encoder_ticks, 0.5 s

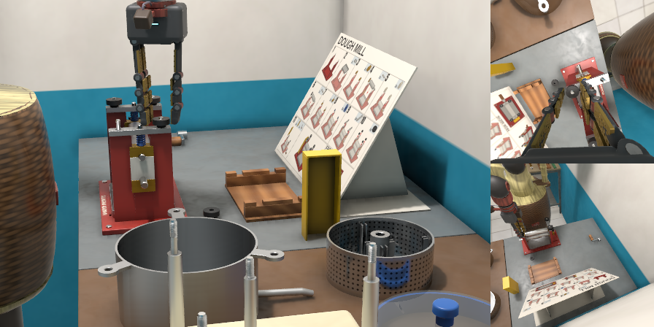R joints 18 -9 38 119 1 32 -85, 378 -112 202, 0 1 -100, -91 41 1, 35. Torso joints 262. Camera 126 -1412 523, 28 91 -30, 95 -30 -1
2257,1946,2480,3403,2061,2411,1076,35,262

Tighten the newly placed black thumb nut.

2255,1946,2481,3402,2053,2413,669,17,262
